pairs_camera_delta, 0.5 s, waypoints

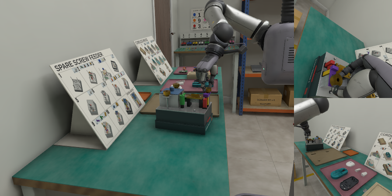R 210 -36 842, 7 95 31, -80 24 -54, 9, tips 11 24 104, 13 54 105, 5 37 53, -8 35 47. Base. Camera 369, -6 -95 -30

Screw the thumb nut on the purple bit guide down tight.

position x=+0 y=+1 z=-2 rotation rx=+4.2 ry=+66.4 rz=+22.0 grip=-9 thumb thumb_x=+4 thumb_y=+15 thumb_z=-4 index index_x=+2 index_y=-14 index_z=-5 middle middle_x=+0 middle_y=+0 middle_z=+0 ring ring_x=-1 ring_y=+1 ring_z=-1 | base forward=+0 left=+0 turn_left=+0.0
